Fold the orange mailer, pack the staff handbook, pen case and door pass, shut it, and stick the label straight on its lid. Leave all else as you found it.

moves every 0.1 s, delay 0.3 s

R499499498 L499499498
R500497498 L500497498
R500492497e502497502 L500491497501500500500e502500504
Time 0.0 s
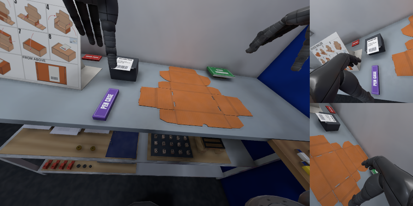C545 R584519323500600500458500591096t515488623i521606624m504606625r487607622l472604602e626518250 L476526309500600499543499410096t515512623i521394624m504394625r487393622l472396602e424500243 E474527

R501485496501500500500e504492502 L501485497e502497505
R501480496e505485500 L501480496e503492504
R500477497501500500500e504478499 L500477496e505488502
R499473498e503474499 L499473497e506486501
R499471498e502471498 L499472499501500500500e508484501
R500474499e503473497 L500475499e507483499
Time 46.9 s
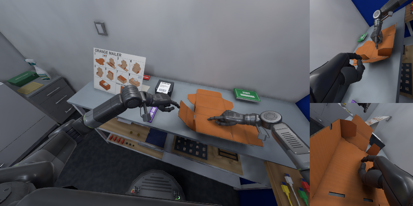C549 R597645330473595516418469549000t533578595i529612620m505540564r490537559l478538554e623599239 L514612331529595512412531464000t533422595i529390622m506460564r490462559l478462555e411603295 E505547

Ri497477502 E403504
Ri497479502 E379505
Ri497480502 E371505
Ri497482502 E381505
Ri497484502 E406504
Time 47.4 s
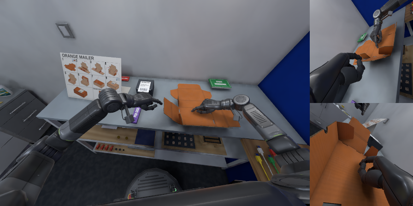C550 R556643358466594507408466519000t533578595i529598625m505540564r490537559l478538554e612599280 L479611330523595521429531437000t533422595i529390622m506460564r490462559l478462555e393603262 E485548

Ri497486502 E441503
Ri497487502
Ri497488502
R501507500i497490502
hold
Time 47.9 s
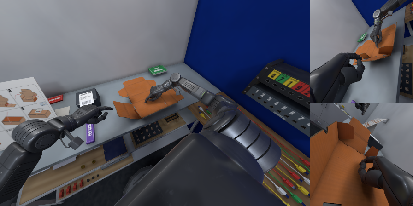C551 R492642371467594491409466475000t533578595i528599624m505540564r490537559l478538554e577598326 L435611311511595529465531412000t533422595i529390622m506460564r490462559l478462555e389603211 E459549

Ri498491502
Ri498493502
Ri498494501 L501498502
R498502499i498495501 L510487510
R496497498i498495501 L520476519
R494493498i498497501 L530478527
R494489498i499499500 L535488531
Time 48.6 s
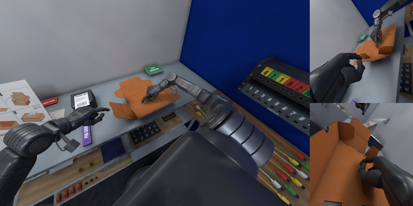C551 R491643371467594491410466473000t533578595i528602624m505540564r490537559l478538554e575598327 L435610311511595529466531411000t533422595i529390622m506460564r490462559l478462555e390602213 E458549

R496483499i500502500 L539498533497501501500
R501478497i502509498 L538504533494503503500
R513470490i502510497 L539509533493504504500
R525465484500501500500i502508497e534469494 L536512531493504504500
R528470483500503499500i501504498e539459492 L530513524494503503500
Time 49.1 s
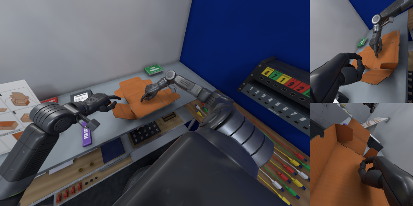C551 R489637370470595491409469474000t533578595i526600625m505540564r490537559l478538554e577595327 L452604325510596525464527411000t533422595i529390622m506460564r490462559l478462555e400599236 E458549

R526481485500506498500 L522512517495502502500
R523488486499507498500e529469487 L517512514496502502500e514489518
R522489487499507498500e524485481 L516513514496502502500e509483518
R525491487499508498500e521506472 L515516514496502502500e509480518
R530492487500509497500e519523464 L516521514495503502500e511481518
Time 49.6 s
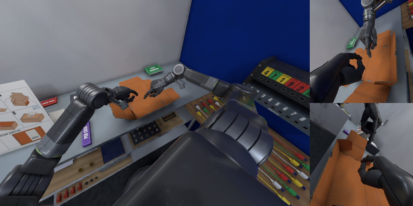C551 R500625363471596494407470479000t533578595i529610621m505540564r490537559l478538554e594577322 L467611338506599513458514410000t533422595i529390622m506460564r490462559l478462555e411594252 E458549

R534492487500511497500e517526459 L517523513495503502500e514481518
R540493485499513496500e517523454 L515532511495503502500e515483517
R547493482499514495500e518519448 L512540509495502502500e515485515
R552496480499515495500e516516443 L505542506497501502500e513496509
R554499481500516495500 L501535502e510507502
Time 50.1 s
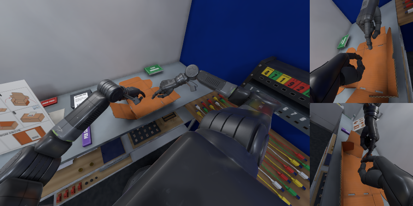C551 R515620357474597497404474495000t533578595i529610621m505540564r490537559l478538554e604585303 L476621346502600504453504412000t533422595i529390622m506460564r490462559l478462555e417584260 E458549

R554504483500517494500e503519444 L499527497e506512497
R551510484499516494500e497520448 L497520495500500499500
R537522491499516495500 L496516495i500499499
R522535499499515495500 L495518494i500501500
R509530504499511496500 L497517496
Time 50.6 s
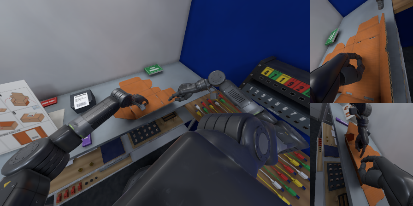C551 R543620348483598503404482523000t533578595i529610621m505540564r490537559l478538554e607594275 L478639348500600501452500412000t533422595i529389621m506460564r490462559l478462555e420585262 E458549

R502514504
L498513499i500508503
Li500509504
Li500510504
Li500511505
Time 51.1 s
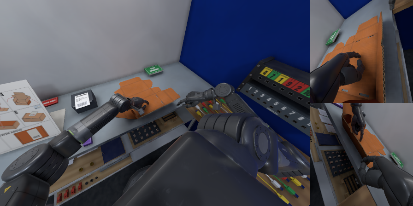C551 R552632348489599505409488540000t533578595i529610621m505540564r490537559l478538554e606598268 L477641348504600504452506412000t533422595i529382618m506460564r490462559l478462555e419588261 E458549

Li500512505
R498500503 Li500513506
R498500504
R498500503 Li499514506
Li499515506
Li499516506
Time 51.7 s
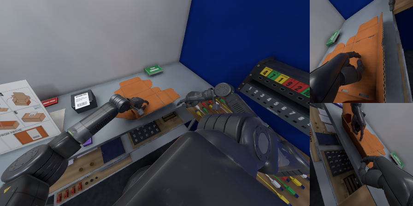C551 R552632349489599505409488540000t533578595i529610621m505540564r490537559l478538554e606598269 L477641348504600505452507412000t533422595i529383618m506460564r490462559l478462555e418589261 E458549

Li499518506
Li499518507
R492505506499500499500 Li499519507
R483512514499500497500 Li499520507
R482508523499498497500 Li499522507
R487497528499495497500 Li499523507
R489489530499494497500 Li499523506
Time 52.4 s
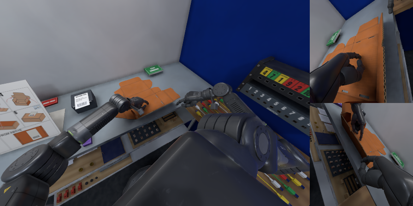C551 R549634351491599504409490540000t533578595i529610621m505540564r490537559l478538554e606598273 L477641348504600505452507412000t533422595i529385620m506460564r490462559l478462555e418588261 E458549

R486487528499493496500 Li499523506
R480487525499493496500 Li499523506
R474488520499493497500
R471492513499493498500i500502499 Li499523506
R470496506499493498500e495483529 Li499524506
